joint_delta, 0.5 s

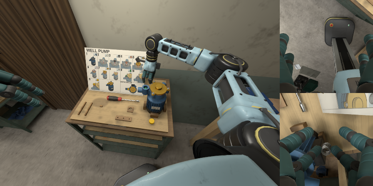R joints 87 50 -83 81 92 -92 78, 542 -277 971, -2 8 -100, 68 -73 -8, 38, tips 19 -27 131, 19 27 131, -19 15 133, -19 -16 133. L joints 152 49 -116 109 -46 101 -35, 362 196 1205, 0 0 -100, 0 -100 0, 112, tips 19 66 131, 19 -66 131, -19 -66 131, -19 66 131. Torso joints 693. Base. Head -24 49. Camera 125 -32 1391, 60 -27 -75, -41 -91 0

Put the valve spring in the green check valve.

R576499528549547412564500t500500500i500500500m500496499r500503499 L500501500502499499501500 T501 B500500500
